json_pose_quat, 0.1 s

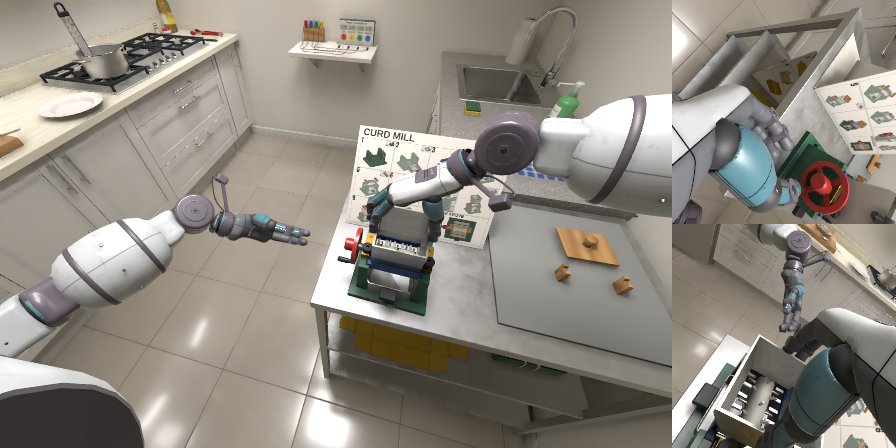R 513 -71 1093, 1 0 -100, 14 99 0, 106, tips 21 -6 153, 34 121 154, 9 121 154. L 535 179 995, -11 -99 -1, -50 5 86, 38, tips 21 -29 153, 34 -87 155, 9 -87 155. Base. Camera 107 13 1545, 66 11 -75, 16 -99 0
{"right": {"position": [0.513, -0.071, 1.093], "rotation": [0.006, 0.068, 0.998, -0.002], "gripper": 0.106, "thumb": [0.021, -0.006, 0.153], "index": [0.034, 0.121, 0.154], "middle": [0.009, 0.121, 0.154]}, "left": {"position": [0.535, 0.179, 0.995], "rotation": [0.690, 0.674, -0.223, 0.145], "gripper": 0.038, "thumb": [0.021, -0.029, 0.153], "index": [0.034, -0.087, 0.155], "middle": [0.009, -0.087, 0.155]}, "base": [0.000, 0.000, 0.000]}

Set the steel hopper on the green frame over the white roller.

{"right": {"position": [0.512, -0.071, 1.091], "thumb": [0.021, -0.007, 0.153], "index": [0.034, 0.122, 0.154], "middle": [0.009, 0.122, 0.154]}, "left": {"position": [0.534, 0.179, 0.995], "thumb": [0.021, -0.028, 0.153], "middle": [0.009, -0.087, 0.154]}}
